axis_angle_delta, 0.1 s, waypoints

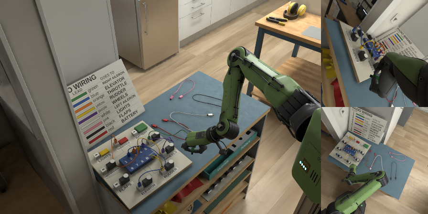R 328 -391 949, 5 -23 -97, 89 -43 15, 2, tips 17 34 106, 18 58 108, 6 45 64, -10 42 57. Base. Camera 638 396 1941, -17 -73 -66, -96 26 -4

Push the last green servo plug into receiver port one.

position: 0.7 2.6 -2.1; rotation: 0.14 0.30 0.94 16.1; gripper: 0.1; thumb: 0.1 0.4 -0.2; index: 0.1 -0.4 -0.2; middle: 0.0 0.0 0.0; ring: 0.0 -0.1 0.1
base: 0.0 0.0 0.0
